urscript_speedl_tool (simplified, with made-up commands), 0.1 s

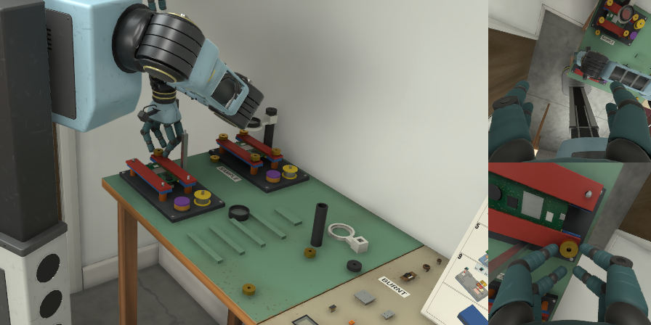R -156 693 1433, 0 100 0, -84 0 54, 29, tips 18 -23 131, 19 22 131, -19 12 128, -19 -12 128. L -232 321 1450, 0 100 0, 86 0 -50, 112, tips 19 66 131, 19 -66 131, -19 -66 131, -19 66 131. Base. Camera 759, 4 45 89, 100 -8 0

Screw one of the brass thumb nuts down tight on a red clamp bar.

right: speedl(in_tool([0.026, 0.023, -0.031, 0.02, -0.03, -2.02]), a=5)
right: rq_move(180)
right: set_thumb([0.000, 0.017, 0.000])
right: set_index([0.000, 0.000, 0.000])
right: set_middle([0.000, 0.017, 0.004])
right: set_ring([0.000, 0.000, 0.000])
left: speedl(in_tool([0.000, 0.000, 0.000, 0.00, 0.00, 0.00]), a=5)
left: rq_move(0)
left: set_thumb([0.000, 0.000, 0.000])
left: set_index([0.000, 0.000, 0.000])
left: set_middle([0.000, 0.000, 0.000])
left: set_ring([0.000, 0.000, 0.000])
set_base([0.000, 0.000, 0.00])
